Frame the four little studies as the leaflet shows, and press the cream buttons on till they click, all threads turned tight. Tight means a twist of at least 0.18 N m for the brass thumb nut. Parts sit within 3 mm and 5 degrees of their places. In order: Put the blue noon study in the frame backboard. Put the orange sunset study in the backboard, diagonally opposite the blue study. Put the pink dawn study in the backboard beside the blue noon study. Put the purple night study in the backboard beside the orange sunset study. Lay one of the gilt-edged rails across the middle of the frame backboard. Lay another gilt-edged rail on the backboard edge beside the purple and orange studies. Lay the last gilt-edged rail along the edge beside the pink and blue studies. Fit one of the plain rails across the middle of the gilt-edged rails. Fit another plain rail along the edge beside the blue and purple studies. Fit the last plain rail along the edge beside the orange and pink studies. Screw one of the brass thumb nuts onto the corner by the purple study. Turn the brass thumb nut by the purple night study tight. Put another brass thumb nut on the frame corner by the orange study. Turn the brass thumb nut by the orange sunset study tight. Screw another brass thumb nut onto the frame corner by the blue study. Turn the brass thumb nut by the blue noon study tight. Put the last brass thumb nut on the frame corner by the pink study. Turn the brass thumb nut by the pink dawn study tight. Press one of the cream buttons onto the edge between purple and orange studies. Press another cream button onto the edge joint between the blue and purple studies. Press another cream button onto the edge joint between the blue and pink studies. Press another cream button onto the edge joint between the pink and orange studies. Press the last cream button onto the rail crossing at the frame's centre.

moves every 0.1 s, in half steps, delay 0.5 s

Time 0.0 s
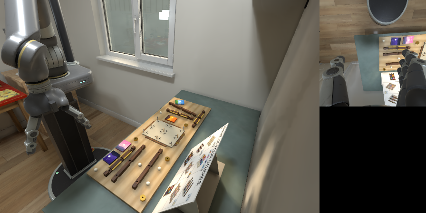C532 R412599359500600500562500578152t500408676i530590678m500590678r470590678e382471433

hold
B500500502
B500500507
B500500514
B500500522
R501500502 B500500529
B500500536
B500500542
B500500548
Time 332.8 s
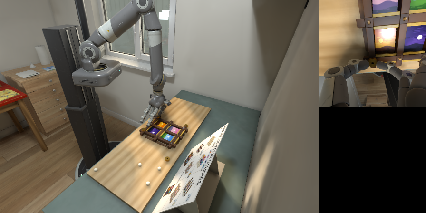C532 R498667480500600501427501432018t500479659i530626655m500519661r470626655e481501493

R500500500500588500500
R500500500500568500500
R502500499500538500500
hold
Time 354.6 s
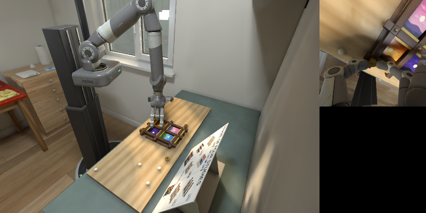C532 R498667480500600500484500401018t500478658i530626656m500519660r470625657e481501488

R498504501498606501500
R500504500500598500500e506514543
R500504500500586500500
R500504500500570500500
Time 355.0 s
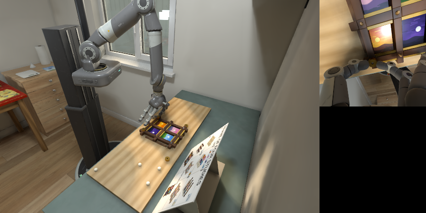C532 R498667480500600501416501446018t500478658i530626656m500519660r470625657e481502495

R501504502500558500500
R503504503500546500500
R503504503501536502500
R503504503501520502500
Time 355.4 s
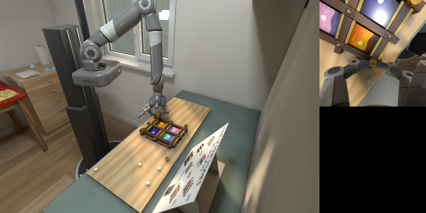C532 R498667480500600500402500520018t500479658i530626656m500520660r470625657e482504505

R501504502500508500500
hold
hold
R503504503500524500500
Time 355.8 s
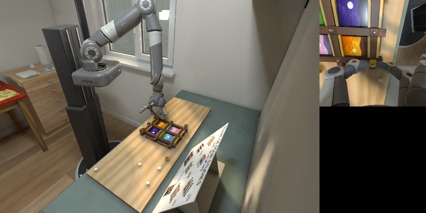C532 R498667479501600500419500558017t500479658i530626656m500519660r470625657e482506512

R503504503500552500500
R503504503500564500500
R503504500500560500500
R500504500501536502500
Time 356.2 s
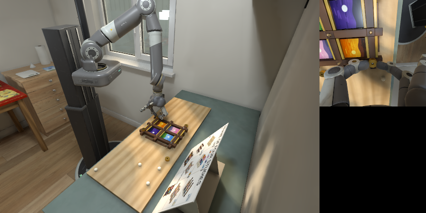C532 R498667479500600500423500564017t500479658i530626656m500519660r470625657e482507513

R500504500501514502500
hold
R500504500500500500500
hold
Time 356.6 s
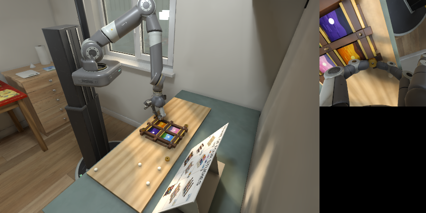C532 R498667480501600500451501587018t500479658i530626656m500520660r470625656e482508517

hold
R500504500500516500500
R500504500500532500500
R500504500500536500500
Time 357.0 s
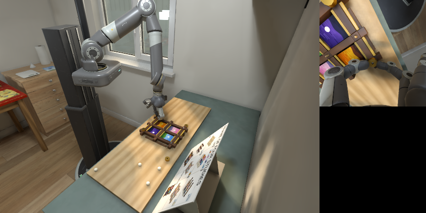C532 R498667480500600500461500592018t500479658i530626656m500520660r470625656e482509519

R500504500501534502500e502514520
R499504498501522502500
hold
hold
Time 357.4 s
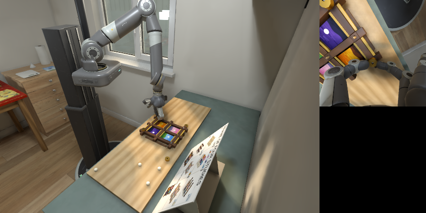C532 R498667480501600500468500595018t500479658i530626656m500520660r470625656e482509519

Rt500511493m500481490r500502498
Rt500504498m500493497r500501499
Rt500499500m500501500r500501500
Rt500498500m500502500
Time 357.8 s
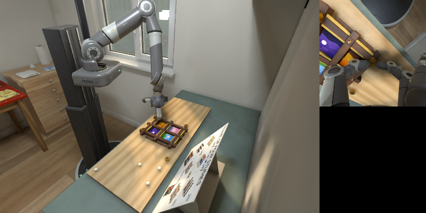C532 R498667480501600500488500599017t500479658i530626656m500519660r470625656e482511522

Rt500496500m500503500
Rr500499502
Rm500502501r500497503
hold
R498500501500494500500r500501500
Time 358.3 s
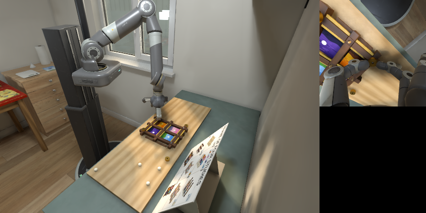C532 R498668480501600500488500599018t500479658i530626656m500520660r470625657e482511522

R498500501500472500500i500499501r500502498
R500500500500444500500t500501500
R500500500500422500500m500500499r500501499
R500498500500406500500r500505496
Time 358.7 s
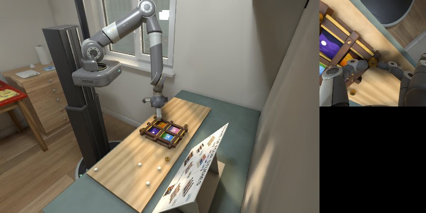C532 R498668480501600500488500599024t500475658i530626656m500522660r470623658e482511522

R500498500500398500500
R499500498500396500500r500502498
R500500500500394500500
R500498500500392500500
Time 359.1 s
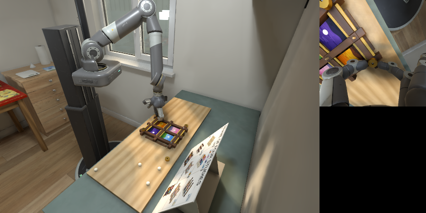C532 R498668480500600500459500591024t500475658i530625657m500523661r470621660e482510520

R500498500500392500500
R500498500500392500500
R500500500500390500500
R500500500500390500500
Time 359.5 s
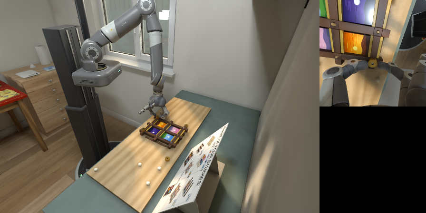C532 R498668480500600500407500536023t500476658i530625657m500522660r470625657e482507513

R500498500500406500500
R500498500501424502500
R500500500501452502500
hold
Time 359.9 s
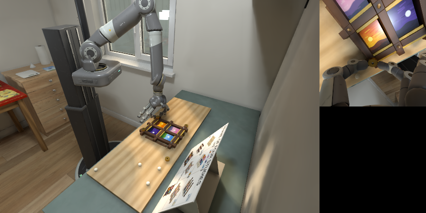C532 R498667480500600500411500455023t500476658i530625657m500522660r470625657e482504503

hold
hold
Rt500505500m500495500
hold
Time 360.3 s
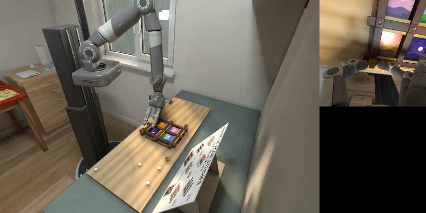C532 R498667480499600500458500409023t500476658i530625657m500522660r470625657e481502495

hold
Rt500500499m500499500
Rt500505496i500497502m500489494r500496503
Rt500511493i500494505m500480489r500493506
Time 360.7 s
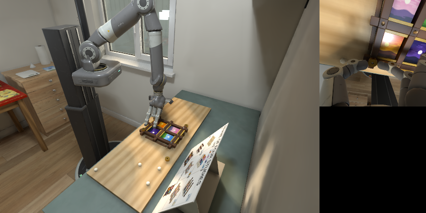C532 R498667480499600500461500408023t500476658i530625657m500522660r470625657e481502494

Rt500515491i500493506m500475485r500493506
Ri500492506r500492506
Rt500516491i500492506r500492506
Ri500492506m500475485r500492506
Ri500492505r500492505
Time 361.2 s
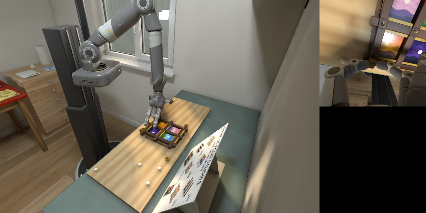C532 R498667480499600500461500408018t500478658i530623659m500519660r470622659e481502494

Ri500492505r500492505
Ri500492505m500474484r500492505
Ri500492505r500492505
hold
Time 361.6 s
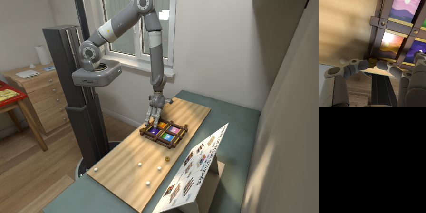C532 R498667480499600500461500408017t500478658i530614666m500519660r470613666e481502494

Ri500511493r500510493
Ri500514491r500514491
R500500500502500499500i500514490r500514490
Ri500512490r500513489
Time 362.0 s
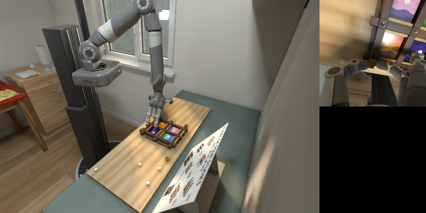C532 R498667480499600500461500408017t500479658i530604672m500519660r470604672e481502494

Ri500511490r500507494
Ri500510492r500506496
Ri500505496r500505495
hold
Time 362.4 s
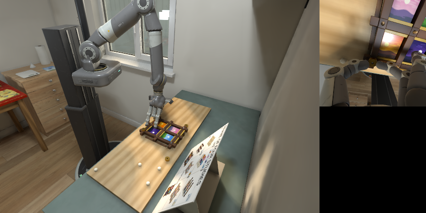C532 R498667480499600500461500408017t500479658i530612667m500519661r470614666e481502494

hold
hold
R498502501500528500500
R498502501500556500500
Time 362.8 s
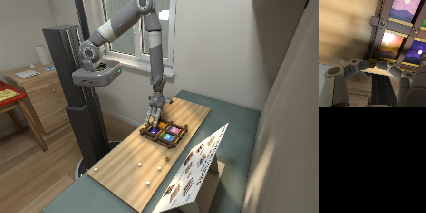C532 R498667480500600500461500408017t500479659i530626656m500519661r470620661e481502493

R498504501500570500500
R500504500500576500500
R500504500500570500500
R500504500498560501500
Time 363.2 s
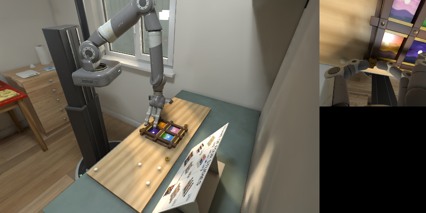C532 R498667480500600501459500409017t500479659i530622659m500519660r470623658e481502493

R500504503498548501500
R500504503500536500500
R501504502500520500500
R500504500
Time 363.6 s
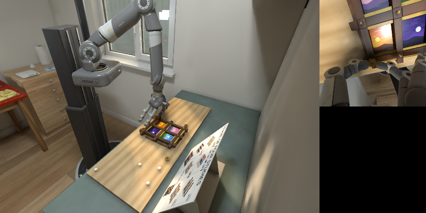C532 R498667480500600501419501441017t500478659i530622659m500519660r470623658e482502497

R500504500500504500500i500505495r500499501
hold
hold
R500504500498518501500i500505495
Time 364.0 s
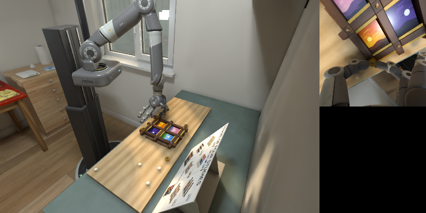C532 R498667480500600501405500469018t500478659i530622659m500519660r470623658e482504503

R500504500498534501500r500501500
R500504500500540500500i500505495
R500504500500538500500
R500504500500524500500
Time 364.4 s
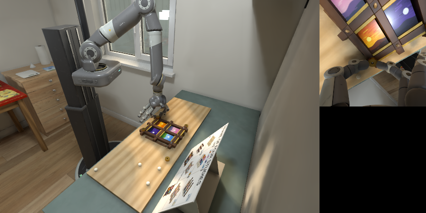C532 R498667480500600501405501470018t500478659i530623659m500519660r470622659e482504503

hold
hold
hold
R500504500500516500500
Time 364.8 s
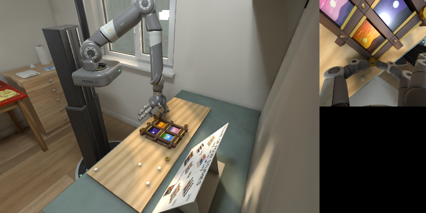C532 R498667480500600501400500491018t500478659i530624658m500519660r470623658e482504506

R500504500500532500500
R500504500500538500500
R500504500500536500500
R500504500500524500500
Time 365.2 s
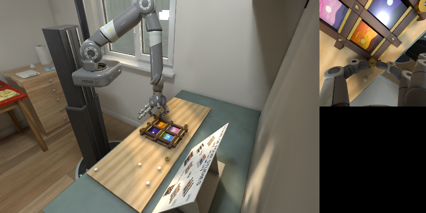C532 R498667480500600501400500498017t500478659i530624658m500519660r470623659e482505507

hold
hold
R500504497498518501500
R500504497498534501500
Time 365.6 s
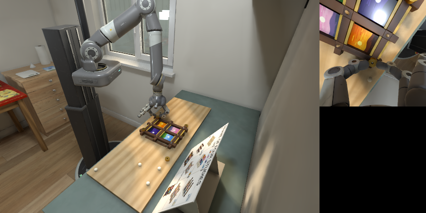C532 R498667480501600500402501519017t500478659i530624658m500519660r470623659e482505509

R500504500500538500500
R500504500500536500500
R500504500501524502500
hold
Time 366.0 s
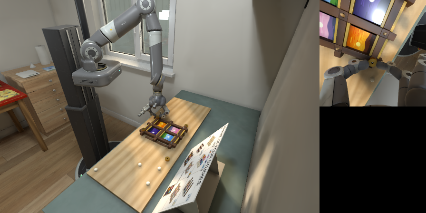C532 R498667480501600500404501526018t500478659i530624658m500519660r470623659e482506510

hold
R499504498500528500500
R499504498500556500500
R500504500500566500500
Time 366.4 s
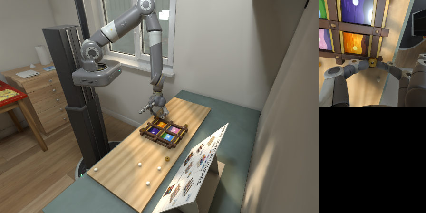C532 R498667480501600500413501550017t500478659i530624658m500519660r470623659e482507514

R500504500500562500500
R499504498498540501500
hold
hold
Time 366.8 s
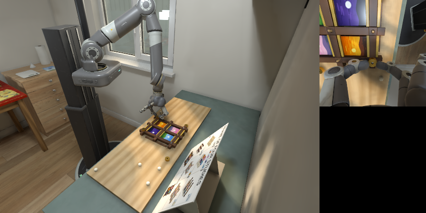C532 R498667480501600500422500562017t500478659i530624658m500519660r470623659e482507515

hold
R499504498500516500500
R499504498500532500500
R499504498500538500500
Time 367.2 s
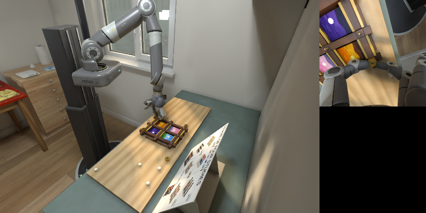C532 R498667480501600500448500585017t500478659i530624658m500519660r470623659e482509520

R500504500500536500500
R500504500500522500500
R499504498501510502500
hold
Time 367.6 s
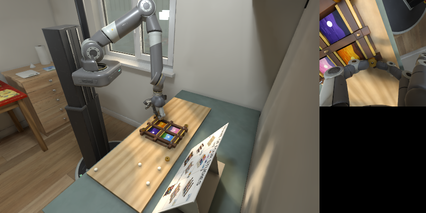C532 R498667480501600500455501589017t500478659i530624658m500519660r470623659e482509520

hold
R499504498500502500500t500512493i500503497m500480489r500502499
Rt500504498i500501499m500493497r500501500
Rt500499500i500501500m500501500
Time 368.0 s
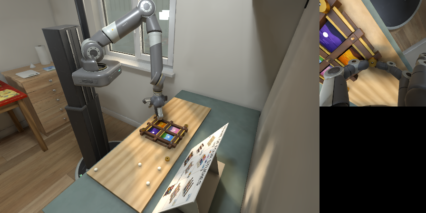C532 R498667480501600500473501596018t500478659i530624658m500519660r470623659e482510523

Rt500498500m500502500
Rt500496500i500501499m500504500r500499501
Ri500499501
hold
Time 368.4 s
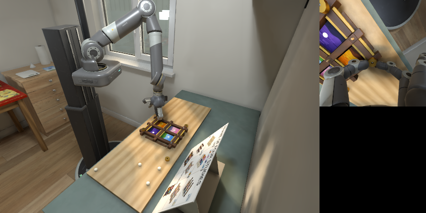C532 R498667480500600500473500596018t500478659i530624658m500519660r470623659e482510522

Rt500499500i500501500r500500499
Rt500501500m500499500r500501499
Rm500499500
R500500500500496500500r500505496
